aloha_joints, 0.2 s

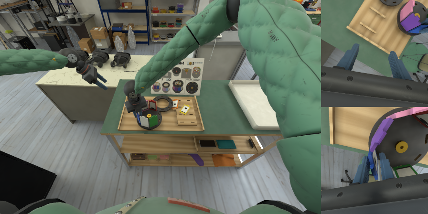R joints 109 2 -131 108 -86 47 72, 615 146 141, 5 2 -100, 45 -89 1, 22. L joints 109 66 -122 110 -69 48 -38, 743 345 269, 17 -47 -87, -94 -34 0, 64. Torso joints 886. Base. Head 0 48. Camera 145 8 742, 66 0 -75, 1 -100 0
[1.906, 1.156, -2.136, 1.918, -1.210, 0.841, -0.667, 0.58, 1.903, 0.042, -2.279, 1.891, -1.494, 0.812, 1.249, 0.20, 0.886, 0.000, 0.000, 0.000, 0.007, 0.837]

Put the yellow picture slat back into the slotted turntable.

[1.906, 1.156, -2.136, 1.918, -1.210, 0.841, -0.667, 0.58, 1.909, 0.045, -2.274, 1.895, -1.488, 0.817, 1.247, 0.20, 0.886, 0.000, 0.000, 0.000, 0.006, 0.835]
